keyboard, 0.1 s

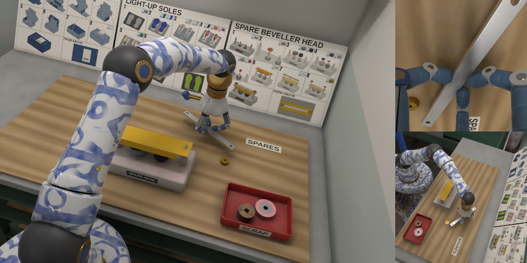R 123 678 751, 0 100 1, 70 -1 72, 18, tips 0 -20 132, 12 10 129, -12 10 130. Base. Camera 721, 9 67 73, 99 -13 0

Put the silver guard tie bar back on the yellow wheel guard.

> a13 r15 s10 q3 x15
